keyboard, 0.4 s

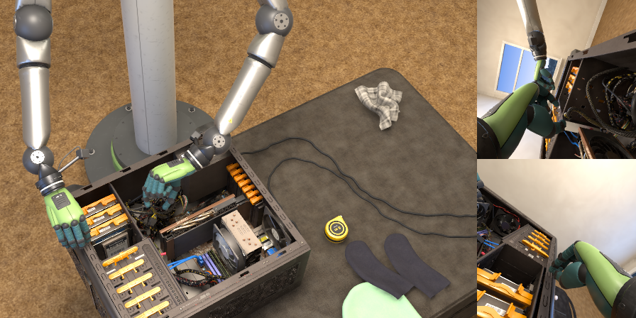R -290 1532 820, 25 90 -37, 47 -44 -76, 0, tips 11 47 121, 23 48 125, 3 54 126, -13 51 122, -27 53 110. L -122 1539 930, -24 74 -63, 92 38 11, 19, tips 15 -23 124, 15 -70 126, 6 -44 74, -10 -40 66, -21 -39 60. Camera 2211, 4 82 57, 100 -5 0

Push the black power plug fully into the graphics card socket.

R> thumb 1 0 0 L> z42 thumb 1 31 0 index 0 -32 -1
